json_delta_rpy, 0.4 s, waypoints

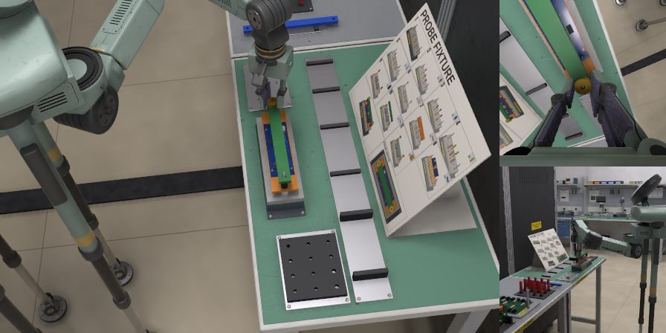R 608 -138 928, 0 -1 -100, -67 75 0, 23. Camera 201 -952 1918, 23 55 -81, 89 -45 -6

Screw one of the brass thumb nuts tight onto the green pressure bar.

{"arm": {"position": {"x": 0.1, "y": 0.9, "z": -1.0}, "rotation": {"roll": 0.2, "pitch": -0.3, "yaw": -52.3}, "grip": 0.00}}
